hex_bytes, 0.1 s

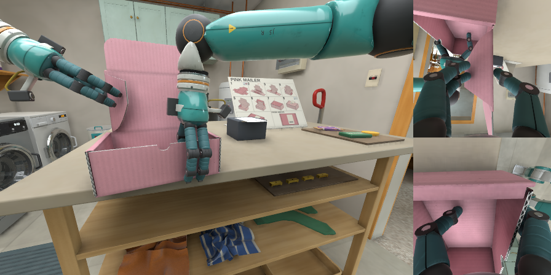R -40 134 291, -9 100 -3, 40 1 -92, 70, tips 0 -45 145, 12 43 147, -12 43 146. L -203 -3 334, 79 52 32, -42 7 91, 41, tips 0 29 146, 12 -29 147, -12 -28 147. Base. Head -13 15. Camera 151, 0 25 97, 100 0 0

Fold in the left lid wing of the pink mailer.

8008008008008008008F78008008008008008008008008007E480E82E800800800BBA8007E78008008138008007E77F8800800800800800
